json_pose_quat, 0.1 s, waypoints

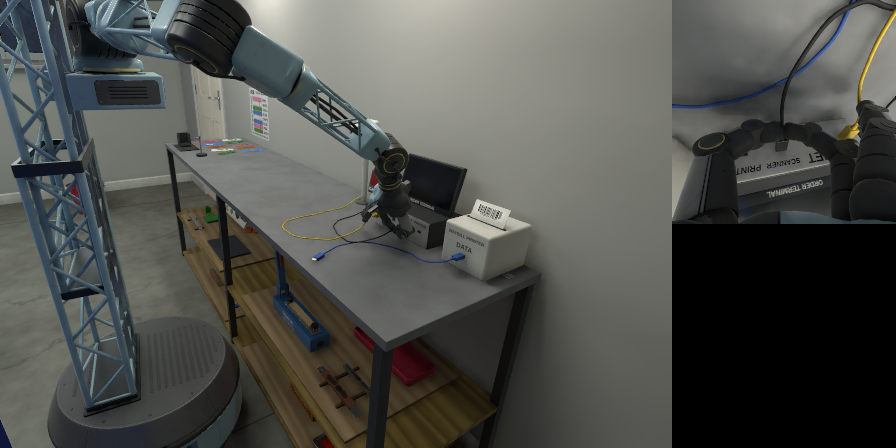R 730 -389 37, 35 27 -90, -17 96 23, 0, tips 0 -13 158, 30 102 173, 0 8 160, -30 101 174. Camera 110 -1228 480, 42 82 -38, 90 -44 2
{"arm": {"position": [0.730, -0.389, 0.037], "rotation": [0.189, -0.060, 0.972, 0.128], "gripper": 0.000, "thumb": [0.000, -0.013, 0.158], "index": [0.030, 0.102, 0.173], "middle": [0.000, 0.008, 0.160], "ring": [-0.030, 0.101, 0.174]}}

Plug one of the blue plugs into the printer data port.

{"arm": {"position": [0.739, -0.387, 0.038], "rotation": [0.189, -0.064, 0.971, 0.133], "thumb": [0.000, 0.001, 0.149], "index": [0.030, 0.097, 0.176], "middle": [0.000, -0.015, 0.145], "ring": [-0.030, 0.096, 0.175]}}
